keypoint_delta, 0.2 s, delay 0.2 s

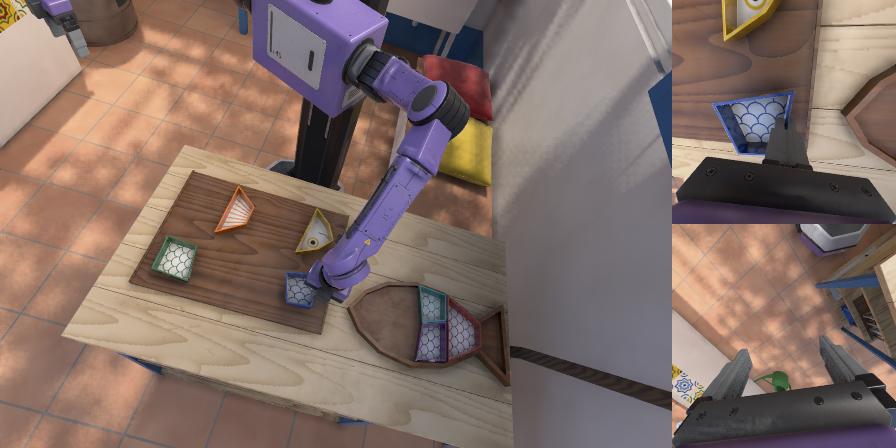R -575 657 864, 0 100 0, 77 0 -63, 94. L 107 809 283, -13 99 5, 91 14 -38, 3. Base. Camera 879, 16 85 51, 98 -19 0

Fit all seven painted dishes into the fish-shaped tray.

R500500500 L532473494496499504509500508 B500500500
